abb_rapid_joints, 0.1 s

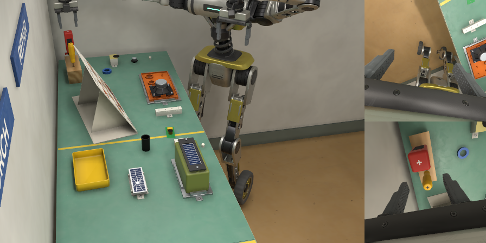R joints 102 82 -85 46 -100 103 -83, 328 -694 272, 1 1 -100, -72 69 0, 64. L joints 134 49 -105 112 124 -97 61, 356 191 386, 0 0 -100, 0 -100 0, 110. Torso joints 451. Base. Camera 1948 805 1090, -74 -39 -54, -47 88 1
T_ROB_R: MoveAbsJ [101.6,81.6,-84.9,46.4,-99.6,103.1,-82.5], vmax, fine, tool0;
T_ROB_R: g_MoveTo 63.9;
T_ROB_L: MoveAbsJ [134.5,48.6,-105.5,111.9,123.5,-96.8,61.5], vmax, fine, tool0;
T_ROB_L: g_MoveTo 110.0;
Set_torso [450.8];
Set_base [0.0,0.0,0.0];

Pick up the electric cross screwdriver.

T_ROB_R: MoveAbsJ [101.5,80.7,-86.7,41.1,-99.8,100.7,-86.4], vmax, fine, tool0;
T_ROB_R: g_MoveTo 66.9;
T_ROB_L: MoveAbsJ [134.5,48.5,-105.4,111.7,123.6,-97.0,61.4], vmax, fine, tool0;
Set_torso [449.9];
